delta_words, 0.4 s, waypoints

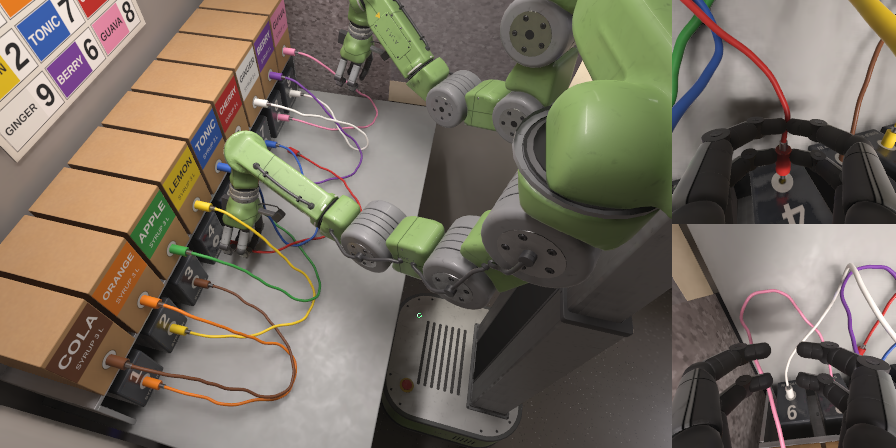R 14 719 955, -13 99 7, -45 0 -89, 24, tips 18 -20 131, 18 20 131, -18 20 131, -18 -20 131. L -248 817 493, -19 93 -31, -24 -35 -90, 0, tips 18 9 131, 18 -5 131, -18 -14 130, -18 14 131. Base. Camera 1721, -3 83 56, 100 4 0

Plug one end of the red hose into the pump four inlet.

R right 0 open 1t500501500i500500500m500500500r500500500 L left 7 down 1 away 2 tipright 1t501491494i500514491m500515492r500486492 B500500500
